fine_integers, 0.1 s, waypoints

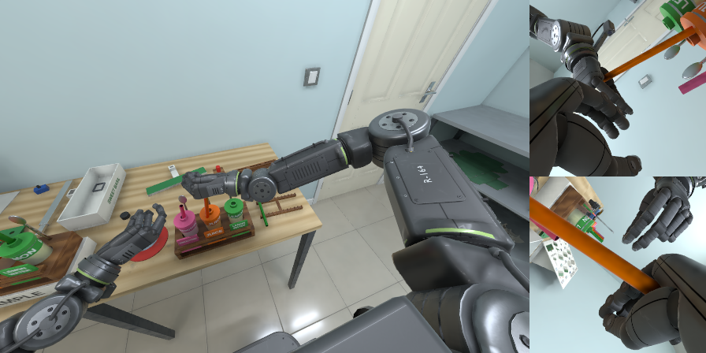R 521 42 275, 87 49 -1, -49 87 0, 0, tips 14 38 102, 21 44 106, 5 39 104, -8 34 51, -18 34 46. L 459 145 251, 99 -12 5, 12 99 -9, 26, tips 13 -21 104, 20 -59 105, 5 -59 105, -9 -34 56, -18 -33 50. Base. Head -20 43. Camera 131 -28 598, 69 -25 -68, -35 -94 0
52139,4197,27539,-4012,15385,3995,0,1409,3843,10173,2077,4387,10581,475,3871,10395,-845,3445,5062,-1821,3375,4579,45948,14543,25133,204,15198,-1651,2574,1291,-2055,10434,1975,-5896,10513,500,-5882,10500,-854,-3397,5585,-1796,-3293,5048,0,0,0,-3523,7501

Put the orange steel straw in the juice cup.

52137,4219,27540,-3954,15468,4061,0,1336,3990,10151,2018,4218,10528,489,3979,10457,-871,3526,5076,-1753,3423,4575,45274,12975,24241,1687,14502,-1364,2572,1303,-2036,10436,1906,-5848,10543,497,-5887,10497,-861,-3335,5602,-1765,-3293,5072,7,-44,-3,-3494,7501
